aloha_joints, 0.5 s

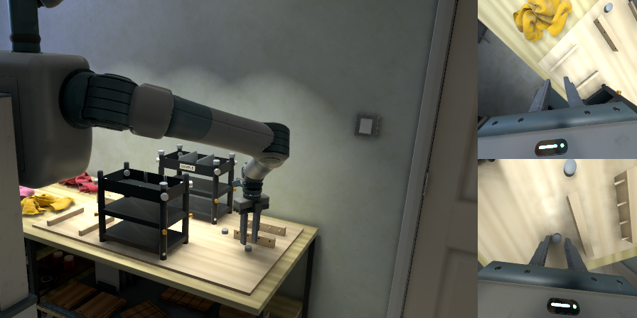R joints 72 40 -106 74 84 -60 -23, 655 -336 835, 0 1 -100, 87 -49 0, 38. L joints 65 73 -78 121 77 -83 102, 466 419 1015, 0 0 -100, 82 -57 0, 34. Torso joints 867. Base. Camera -626 -879 1511, 87 41 -26, 44 -90 5
[1.130, 1.283, -1.362, 2.103, 1.352, -1.445, 1.784, 0.27, 1.265, 0.692, -1.857, 1.283, 1.464, -1.039, -0.400, 0.30, 0.867, 0.000, 0.000, 0.000]

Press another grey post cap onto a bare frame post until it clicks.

[1.130, 1.283, -1.362, 2.103, 1.352, -1.444, 1.784, 0.27, 1.234, 0.673, -1.853, 1.245, 1.459, -1.017, -0.414, 0.30, 0.867, 0.000, 0.000, 0.000]
